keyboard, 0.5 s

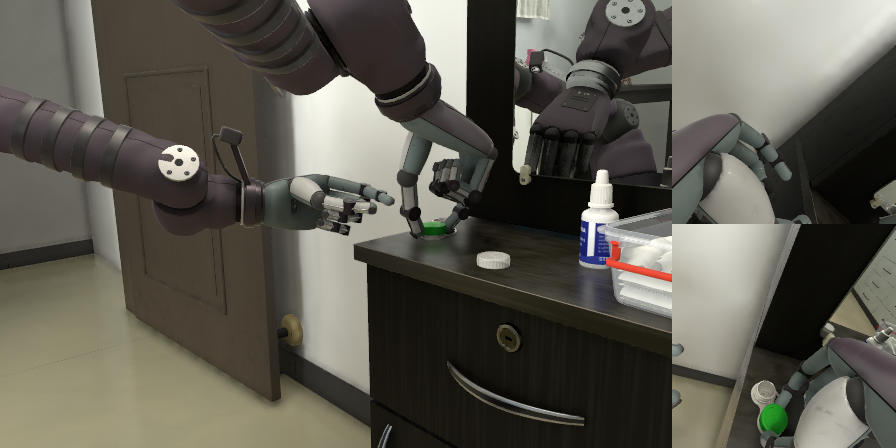R 104 151 670, -8 98 19, 93 0 38, 12, tips 15 23 139, 15 61 140, 7 37 66, -9 36 58, -23 36 52. L 46 146 776, 88 12 -46, -46 0 -89, 22, tips 15 -15 140, 15 -69 141, 6 -35 80, -9 -32 70, -22 -32 63. Camera 789, -1 21 98, 100 4 0

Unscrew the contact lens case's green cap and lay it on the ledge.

R> d11 w16 e20 x12 L> x1
